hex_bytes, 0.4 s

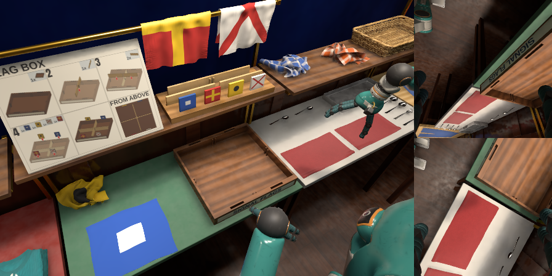R 532 660 731, -33 94 6, -83 -32 46, 126, tips 0 -75 146, 12 74 147, -12 74 147. L 221 771 390, 25 86 44, -83 -5 56, 126, tips 0 75 145, 12 -74 147, -12 -74 147. Base. Camera 1795, 1 71 70, 100 -2 0

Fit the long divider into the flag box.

9818788AF8717F67D4000800800800800800800800800800800800800800800800000800800800800800800800800800800800800
